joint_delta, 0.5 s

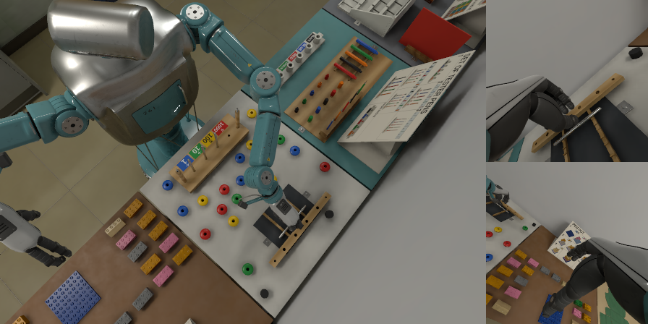R joints 30 114 25 105 113 -88 24, 393 -408 1218, 0 0 -100, 100 0 0, 96, tips 15 -12 123, 21 106 124, 4 106 125. L joints 98 8 -97 61 39 -60 77, 737 50 892, 26 2 -96, -96 -10 -27, 13, tips 15 -33 124, 21 -60 126, 4 -61 125. Torso joints 219. Base. Camera 709 -135 1882, -22 21 -95, 68 73 1

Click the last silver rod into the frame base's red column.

R500499500500500500500500 L478488495473477518510501t500500500m500499500 B500500500
